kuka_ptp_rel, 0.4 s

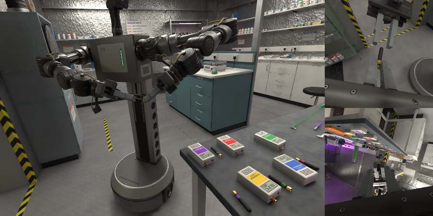R joints 84 -14 -102 70 -5 19 -125, 433 354 1050, -25 93 -26, -82 -35 -45, 25. L joints 44 102 -55 124 -26 25 48, 414 412 1045, 47 -66 -59, -89 -33 -33, 8. Torso joints 734. Camera 897 736 1223, -82 -45 -35, -45 89 -7

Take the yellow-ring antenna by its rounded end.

R: PTP_REL {A1 -0.26, A2 -1.07, A3 -0.05, A4 -1.28, A5 -0.02, A6 0.18, A7 0.00}
R: GRIP(20.9)
L: PTP_REL {A1 0.00, A2 0.02, A3 -0.06, A4 -0.07, A5 0.05, A6 0.08, A7 -0.05}
L: GRIP(0.0)
